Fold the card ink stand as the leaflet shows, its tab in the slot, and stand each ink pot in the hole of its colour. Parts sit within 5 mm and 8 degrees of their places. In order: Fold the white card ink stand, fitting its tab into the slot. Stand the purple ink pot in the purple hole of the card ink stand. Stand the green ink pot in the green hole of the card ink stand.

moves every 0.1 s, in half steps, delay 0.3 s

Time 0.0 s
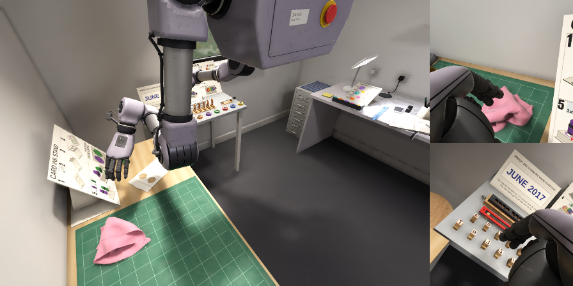C537 R443634507500600500448500585096t515488623i526605624m505606625r484606622l460602603e524554451 L402626384476597508512495599096t515512623i526395624m505394625r484394622l460398603e472578346

hold
B500500499
B501501495
B502502490
B503503485
B503504480
B504505475
B505506470
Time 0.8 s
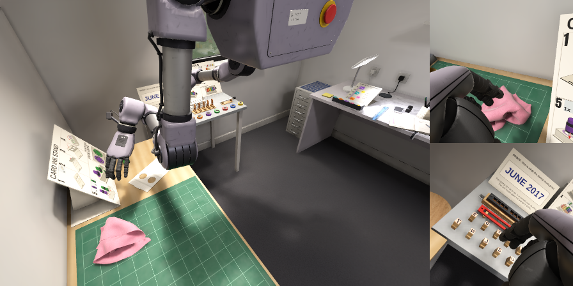C537 R445634509500600500450500586096t515488623i526605624m505606625r484606622l460602603e525554451 L402626387476597508514495599096t515512623i526395624m505394625r484394622l460398603e470578348

B506506465
B507507461
B508508456
B509509451
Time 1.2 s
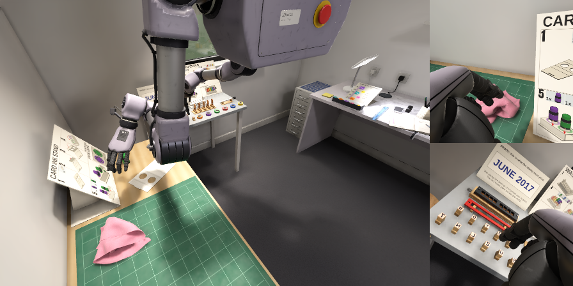C537 R454634517500600500458500591096t515488623i526605624m505606625r484606622l460602603e528554452 L399626399477597510523495597096t515512623i526395624m505394625r484394622l460398603e464578354

B509510448
B510511442
B511511439
B511512436
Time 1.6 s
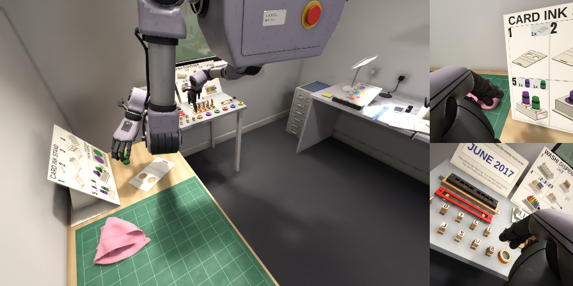C537 R469634528500600500471500596096t515488623i526605624m505606625r484606622l460602603e533554454 L399626419479597513536496593096t515512623i526395624m505394625r484394622l460398603e456578365

B512513432
B513513429
B514513425
B514514423
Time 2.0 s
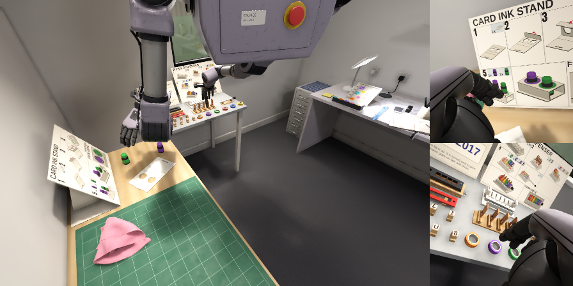C537 R490634539500600500489500599096t515488623i526605624m505606625r484606622l460602603e540554454 L401626445481597517553496585096t515512623i526395624m505394625r484394622l460398603e448578382

B514515419
B515515417
B515515416
B516515414
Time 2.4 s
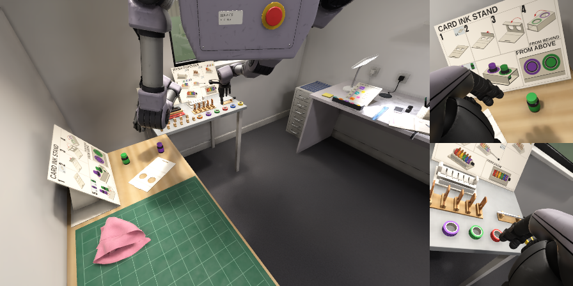C537 R515634547500600500508500600096t515488623i526605624m505606625r484606622l460602603e548554453 L409626472485597520568496573096t515512623i526395624m505394625r484394622l460398603e443578403

B516515413
B516516413
B516516411
B516516412
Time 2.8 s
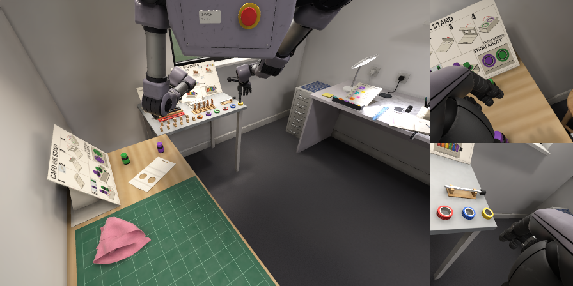C537 R548634549500600500533500594096t515488623i526605624m505606625r484606622l460602603e557554450 L427626502490597523584496554096t515512623i526395624m505394625r484394622l460398603e442578428

B516516411
B516516410
B516516411
B516516412
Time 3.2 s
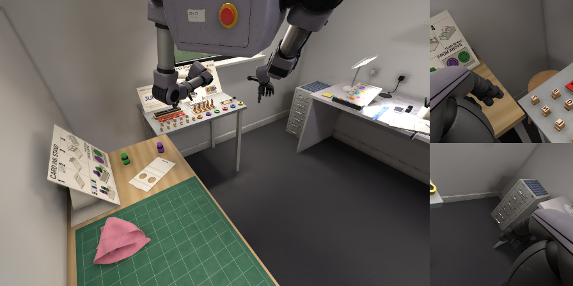C537 R582634543500600500556500583096t515488623i526605624m505606625r484606622l460602603e565554445 L453626529497597525595496530096t515512623i526395624m505394625r484394622l460398603e449578453

B516516411
B516515413
B516515412
B515515415
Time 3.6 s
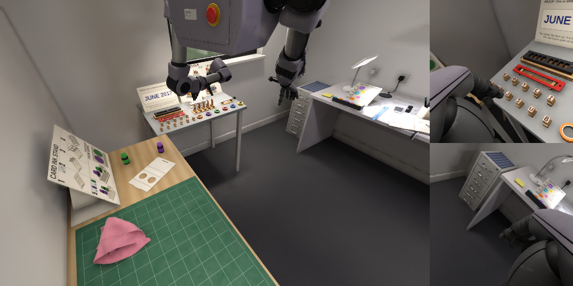C537 R613634528500600500576500565096t515488623i526605624m505606625r484606622l460602603e572554437 L485626548503597525600496505096t515512623i526395624m505394625r484394622l460398603e461578475

B515515418
B515515420
B514514421
B513513426
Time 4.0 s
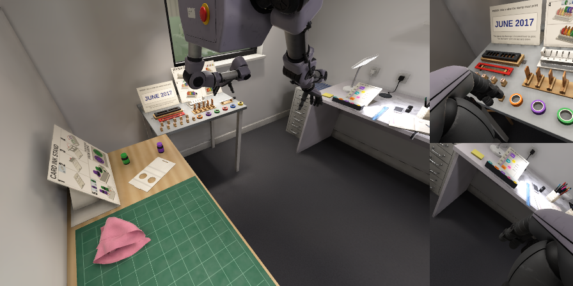C537 R638634506500600500590500545096t515488623i526605624m505606625r484606622l460602603e576554429 L519626557509597523598496480096t515512623i526395624m505394625r484394622l460398603e478578493

B512513429
B512513433
B512512435
B511511439
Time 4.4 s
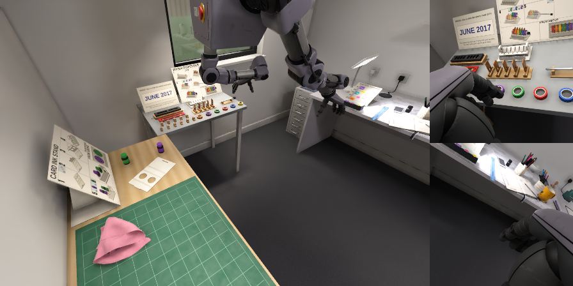C537 R656634481500600500597500523096t515488623i526605624m505606625r484606622l460602603e578554421 L551626558514597520591496458096t515512623i526395624m505394625r484394622l460398603e496578505

B510510443
B509510446
B509510449
B508509454
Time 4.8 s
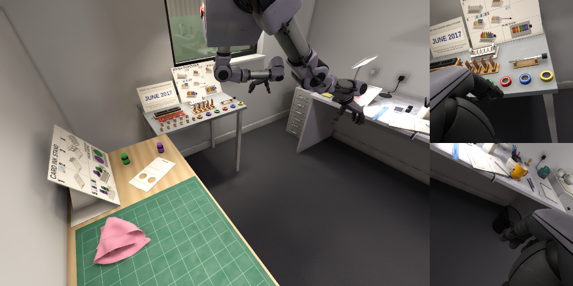C537 R666634459500600500600500505096t515488623i526605624m505606625r484606622l460602603e578554414 L577626554518597517581496442096t515512623i526395624m505394625r484394622l460398603e513578511

B507508459
B506506465
B506506468
B505505473
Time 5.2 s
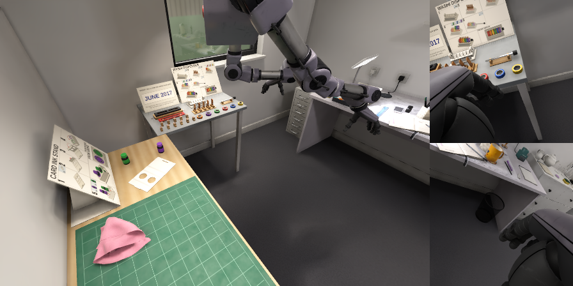C537 R671634441500600500600500491096t515488623i526605624m505606625r484606622l460602603e577554409 L597626547520597515572496431096t515512623i526395624m505394625r484394622l460398603e526578514

B503504479
B502503484
B502502489
B501501494
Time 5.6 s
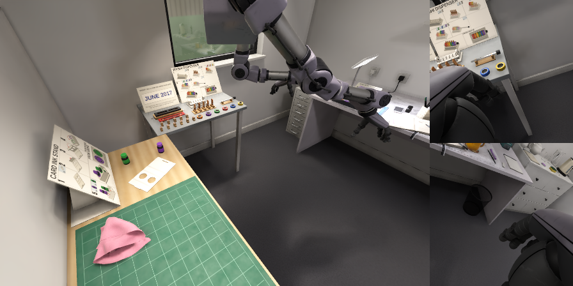C537 R672634429500600500598500482096t515488623i526605624m505606625r484606622l460602603e576554406 L608625542521597513566495425096t515512623i526395624m505394625r484394622l460398603e534578515

B500500497
B499500496
B498500491
B496501485
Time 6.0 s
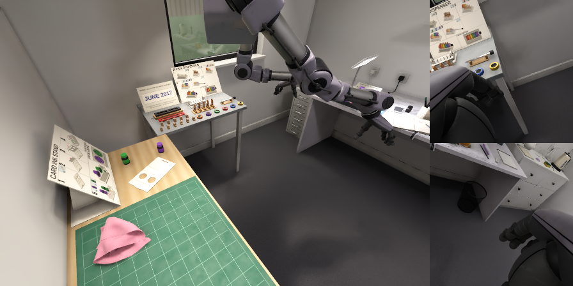C537 R673634426500600500598500479096t515488623i526605624m505606625r484606622l460602603e576554405 L611626540522597512564495423096t515512623i526395624m505394625r484394622l460398603e536578515

B495501480
B493500475
B492500470
B491500465
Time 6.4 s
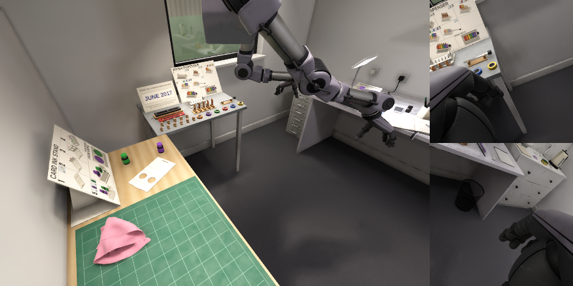C537 R671634421500600500597500476096t515488623i526605624m505606625r484606622l460602603e573554404 L613626537522597511561495421096t515512623i526395624m505394625r484394622l460398603e537578515

B490501461
B489501456
B487501451
B486501447
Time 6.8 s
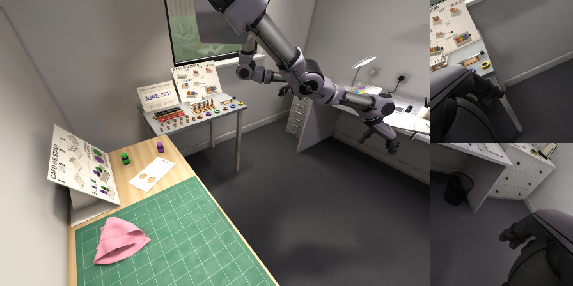C537 R665634408500600500595500467096t515488623i526605624m505606625r484606622l460602603e565554399 L617626529523597510554495416096t515512623i526395624m505394625r484394622l460398603e540578514

B485501443
B485501440
B484501435
B483501433
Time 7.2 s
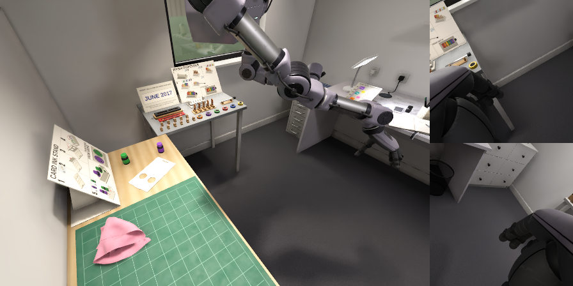C537 R650634386500600500588500452096t515488623i526605624m505606625r484606622l460602603e552554394 L624626513524597506539496408096t515512623i526395624m505394625r484394622l460398603e545578511

B482502430
B481502426
B480502422
B479502420
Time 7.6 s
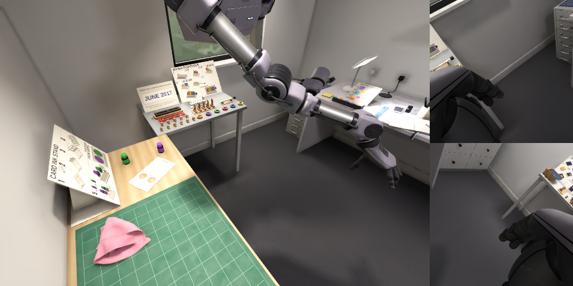C537 R629634364500600500577500436096t515488623i526605624m505606625r484606622l460602603e535554391 L628626494525597501521496402096t515512623i526395624m505394625r484394622l460398603e550578507

B478502417
B478502414
B478502414
B477502412
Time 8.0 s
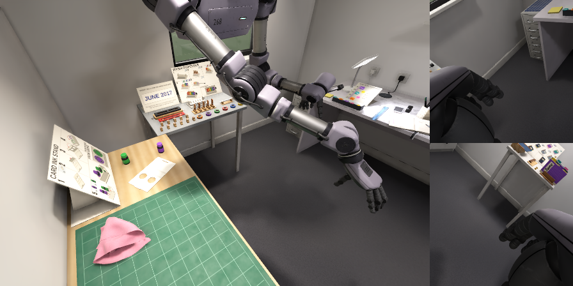C537 R604634346500600500562500422096t515488623i526605624m505606625r484606622l460602603e513554392 L629626473525597496501496400096t515512623i526395624m505394625r484394622l460398603e556578501

B477502411
B477502411
B477503410
B477503410
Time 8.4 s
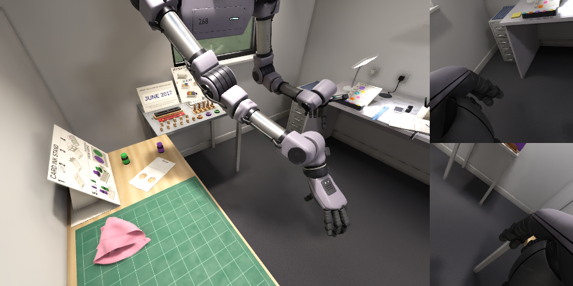C537 R562634330500600500538500407096t515488623i526605624m505606625r484606622l460602603e491554398 L622626445522597489472496404096t515512623i526395624m505394625r484394622l460398603e559578493

B477503409
B477502410
B477502410
B477502413
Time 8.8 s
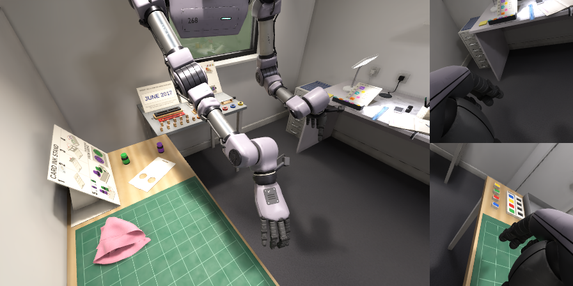C537 R521634326500600500512500401096t515488623i526605624m505606625r484606622l460602603e470554410 L609626421519597484448496414096t515512623i526395624m505394625r484394622l460398603e561578484

B477502413
B478502413
B478502415
B479502419
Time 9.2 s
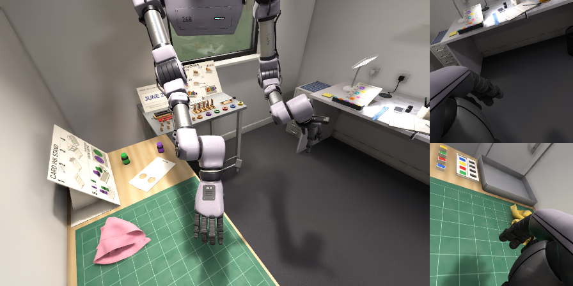C537 R481634332500600500487500401096t515488623i526605624m505606625r484606622l460602603e454554427 L590626402514597480428496431096t515512623i526395624m505394625r484394622l460398603e560578475

B480502421
B481502423
B481502427
B481502429
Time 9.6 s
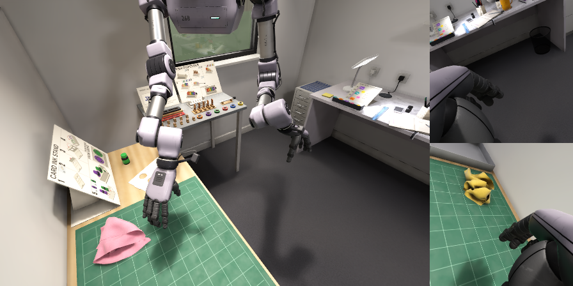C537 R450634346500600500466500406096t515488623i526605624m505606625r484606622l460602603e442554446 L572626391509597477415496447096t515512623i526395624m505394625r484394622l460398603e558578467

B482501432
B484501437
B485501440
B486501444
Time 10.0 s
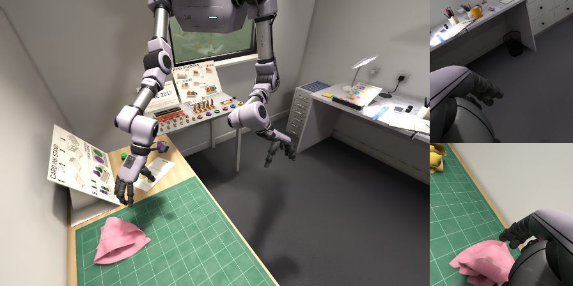C537 R423634365500600500447500415096t515488623i526605624m505606625r484606622l460602603e437554464 L552626383504597476406496467096t515512623i526395624m505394625r484394622l460398603e554578461

B487501449
B487501453
B488501457
B490500461
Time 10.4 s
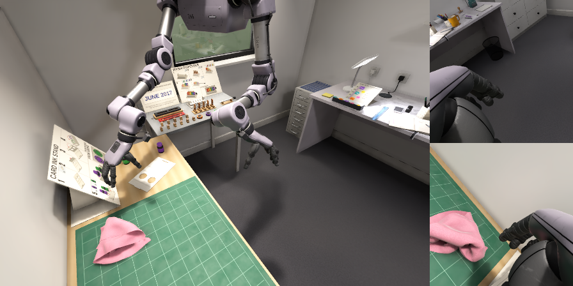C537 R403634386500600500432500427096t515488623i526605624m505606625r484606622l460602603e435554479 L532626380499597475401496485096t515512623i526395624m505394625r484394622l460398603e550578457

B492500466
B493500471
B494501476
B495501481
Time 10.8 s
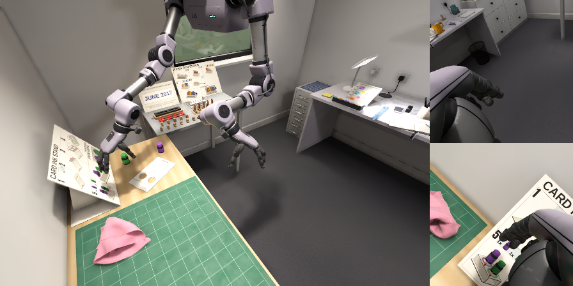C537 R393634400500600500424500435096t515488623i526605624m505606625r484606622l460602603e436554490 L521626380497597475400496496096t515512623i526395624m505394625r484394622l460398603e547578454

B496500487
B498500491
hold
hold
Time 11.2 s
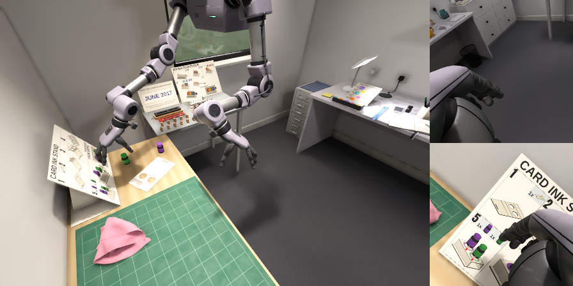C537 R388634409500600500420500440096t515488623i526605624m505606625r484606622l460602603e436554495 L515626380495597476400495502096t515512623i526395624m505394625r484394622l460398603e546578453

hold
hold
hold
hold
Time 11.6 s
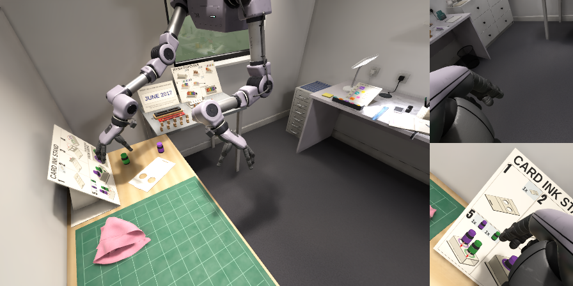C537 R388634410500600500419500441096t515488623i526605624m505606625r484606622l460602603e436554496 L514626380495597476400495503096t515512623i526395624m505394625r484394622l460398603e545578453

Rt517509502i501507497m500503500r500501500
Rt548539497i502520490m500516497r499508497l500502499
Rt559569479i503529482m500529491r498521491l499507496
Rt538588459i504531476m500537482r497526486l497514489
Rt499580455i502520482m500530481r497527482l497515487
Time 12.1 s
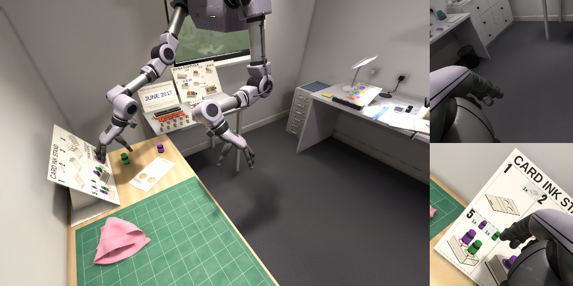C537 R388634410500600500419500441096t535499625i527612622m505612625r484608621l460602603e436554496 L514626380495597476400495503096t515512623i526395624m505394625r484394622l460398603e545578453

Rt481550471m500515488r498517486l497514486
Rt484520489m500505494r499506495l498507493
Rt492504501i500499501m500494505r500498502
Rt493495509i499491509m500447522r502476515l501494505
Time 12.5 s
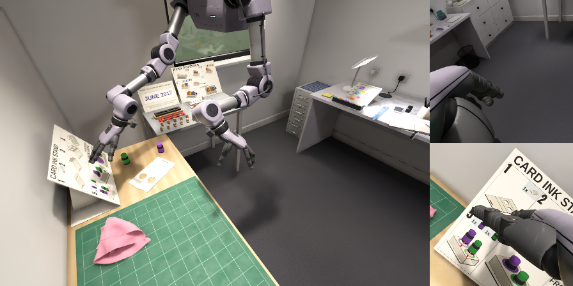C537 R388634410500600500419500441035t568596578i530641601m505651605r480640603l457616592e436554496 L514626380495597476400495503096t515512623i526395624m505394625r484394622l460398603e545578453

Rt487488515i497476517m500400501r507423513l509457517
Rt478483515i498480514m500402458r508401474l516423496
Rt477486509i498486509m500443442r505427441l514428461
Rt484491503i499491505m500486461l507462449
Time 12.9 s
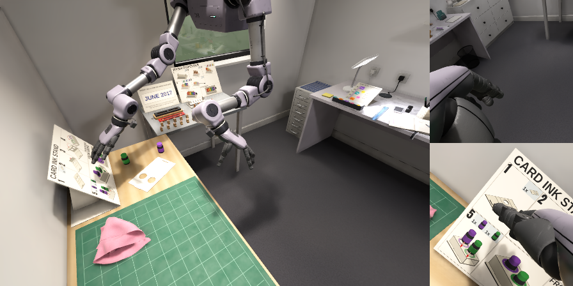C537 R388634410500600500419500441004t557594586i529630610m505596626r483610619l459607600e436554496 L514626380495597476400495503096t515512623i526395624m505394625r484394622l460398603e545578453

Rt494490500i500496502
Rt498491499i499493502m500500494r500501493
Rt498491496m500501495l500500497
Rt498493498 Lm500507500r500502500
